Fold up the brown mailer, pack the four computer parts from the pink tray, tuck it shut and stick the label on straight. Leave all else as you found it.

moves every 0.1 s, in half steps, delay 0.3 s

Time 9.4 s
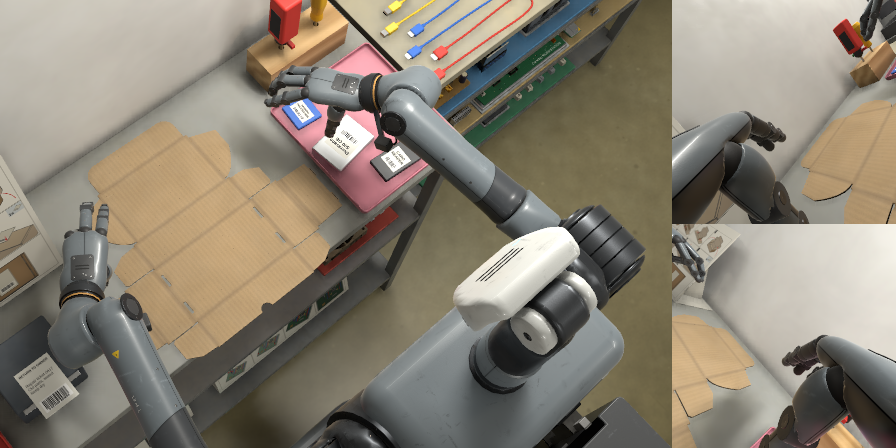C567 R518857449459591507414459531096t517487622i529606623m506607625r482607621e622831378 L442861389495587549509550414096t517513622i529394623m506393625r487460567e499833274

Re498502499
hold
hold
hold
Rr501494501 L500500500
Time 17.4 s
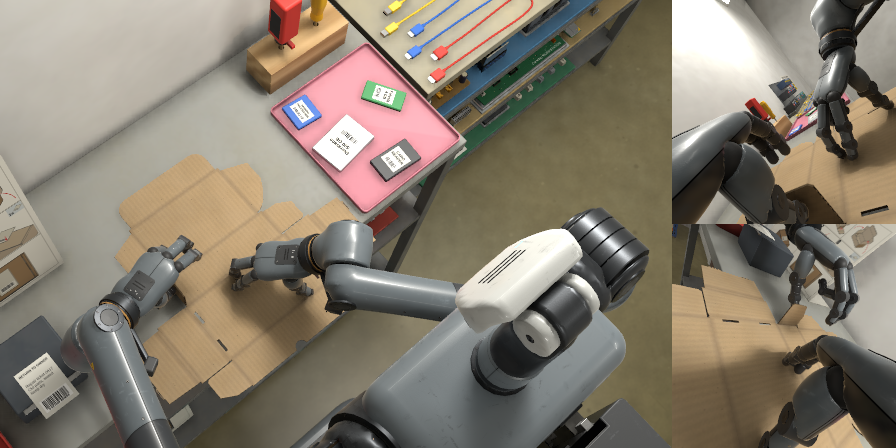C567 R512883381498600501401498515096t517485620i529606623m506609624r487540567e622836356 L475870383530584546455554429057t517491623i527417625m506417624r487460567e490829270

Rm500497502 L509526514495492503500
Rt500502501 L506524508497494503500
L503520505497494503500
L499498504497488500500
R500510500m500496502 L495474503494482500500t500500501
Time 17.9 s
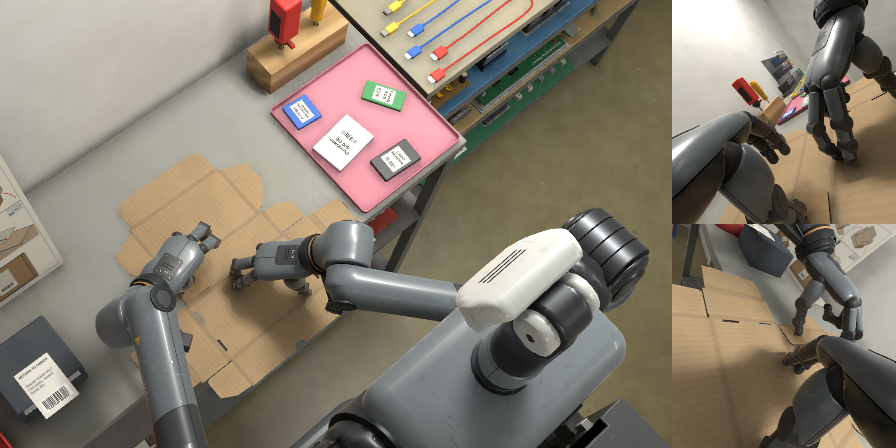C567 R512883381498600501401498515096t517486622i529606623m506608624r487540567e622836356 L481876390521590538458544420055t517488623i527417625m506417624r487460567e492830273

R500496500 L487458502492478503500t501501501
R500482500498498496500m500496501 L484456497485474505500
R497482503500486497500 L483460493482472505500
R493492508500472497500t500499500m500501499 L485466490482472505500
R491500511498466499500 L495476472483472504500t500501499
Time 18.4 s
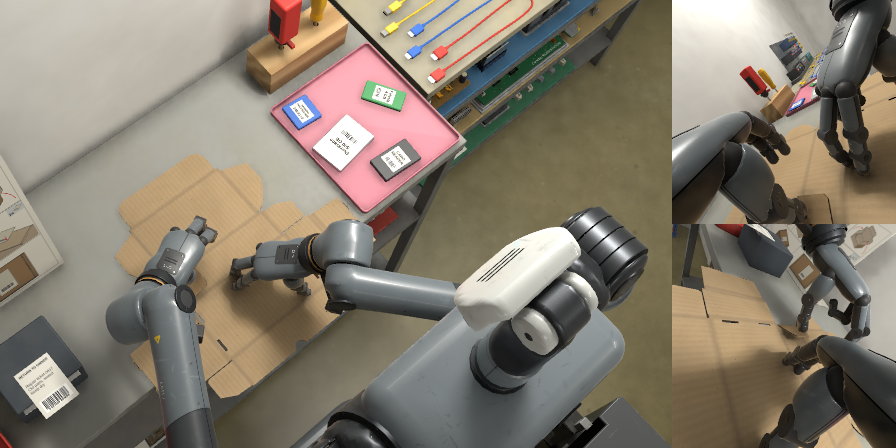C567 R512882381499600500401499515096t517488622i529606623m506608625r487540567e622836356 L480871390513593535468537413055t517488624i527417625m506417624r487460567e494831270

R491500511500464500500m500503499 L512486450487474502500
R491500508500464500500 L529494427493476502500
R492500506500466500500 L540498412496476502500
R492500506500466500500 L542500407497476500500
R492500509499464502500 L545502409497478500500e598482424
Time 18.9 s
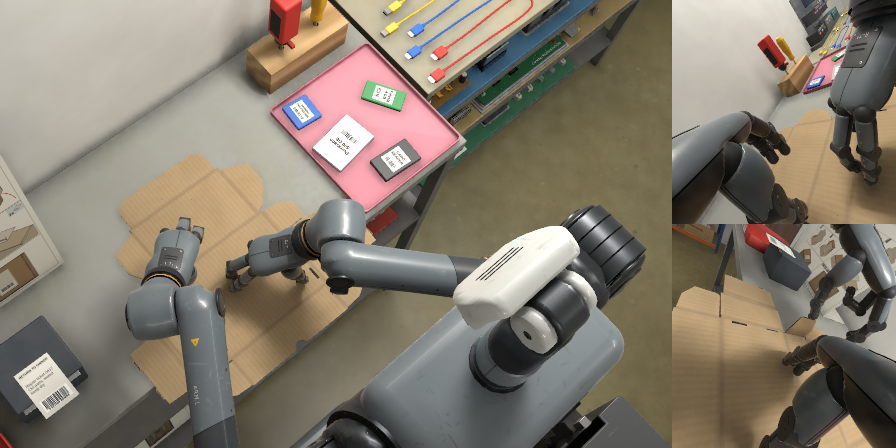C567 R510880383500600500400500491096t517487622i529606623m506606625r487540567e621834368 L478864383503597522491523403056t517489624i527417625m506417624r487460567e502833265

R491500511497464500500 L554512420504480501500e616470426
R492502509498466499500 L565518432513478503500
R492504506500468500500 L573524439520478504500
R493508505500472500500 L573528444524480505500
R496520505501482498500 L565534453529484507500
